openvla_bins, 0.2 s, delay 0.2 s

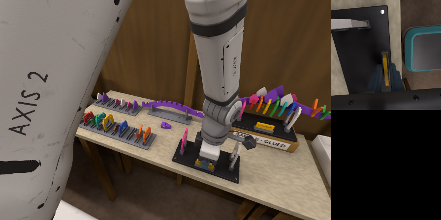R 129 170 502, -1 79 61, -37 56 -74, 14. Base. Camera 471, 1 -79 -61

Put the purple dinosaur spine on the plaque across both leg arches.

125 100 118 128 128 128 50 128 128 128
